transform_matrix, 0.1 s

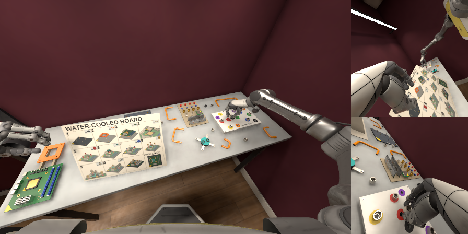R 689 -386 871, 0 0 -100, 64 77 0, 11, tips 16 36 134, 26 62 135, 7 63 135, -11 47 60. L 329 447 1109, 23 -44 -87, -49 72 -49, 29, tips 15 -28 134, 26 -73 135, 7 -74 135, -11 -44 71. Base. Camera 133 0 1458, 68 -1 -73, -1 -100 0
right matrix: -0.766 0.643 0.002 0.689 0.643 0.766 0.002 -0.386 0.000 0.002 -1.000 0.871; gripper: 0.011; thumb: 0.016 0.036 0.134; index: 0.026 0.062 0.135; middle: 0.007 0.063 0.135; ring: -0.011 0.047 0.060
left matrix: -0.839 -0.492 0.234 0.329 -0.542 0.719 -0.435 0.447 0.046 -0.492 -0.869 1.109; gripper: 0.029; thumb: 0.015 -0.028 0.134; index: 0.026 -0.073 0.135; middle: 0.007 -0.074 0.135; ring: -0.011 -0.044 0.071
base: 0.000 0.000 0.000

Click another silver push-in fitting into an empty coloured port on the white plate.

right matrix: -0.766 0.643 0.001 0.690 0.643 0.766 0.010 -0.387 0.006 0.008 -1.000 0.860; gripper: 0.000; thumb: 0.014 0.048 0.130; index: 0.024 0.056 0.133; middle: 0.006 0.058 0.133
left index: 0.026 -0.073 0.136; middle: 0.007 -0.074 0.136
